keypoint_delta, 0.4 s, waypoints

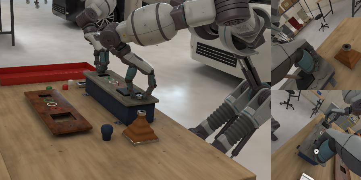R -142 484 1794, -1 100 0, 54 0 -84, 25, tips 22 35 153, 29 79 155, 6 82 154. L 44 483 1431, -1 100 0, -100 -1 -9, 27, tips 21 -34 153, 30 -82 154, 6 -81 155. Base. Camera 606, 2 31 95, 100 -6 0

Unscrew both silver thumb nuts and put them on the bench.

R500500500511501482488501517t500502500i500496499m500492500 L500500500510501500490500499t500496500i500503500m500508500 B500500500
